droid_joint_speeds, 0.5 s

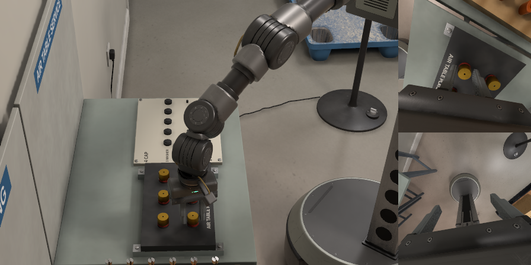R joints 122 10 -84 137 -73 29 -137, 310 -65 1236, 0 0 -100, 0 -100 0, 110. L joints 55 84 -133 38 -18 48 -138, 139 884 916, 0 0 -100, 63 78 0, 36. Torso joints 870. Camera -547 1775 2088, 47 -62 -63, -80 -60 1

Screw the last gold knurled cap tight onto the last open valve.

[0.00, 0.00, 0.00, 0.00, 0.00, -0.01, 0.00, 0.00, -0.55, -0.04, 0.80, -0.15, -0.38, -0.01, 1.72, 0.68, 0.002]
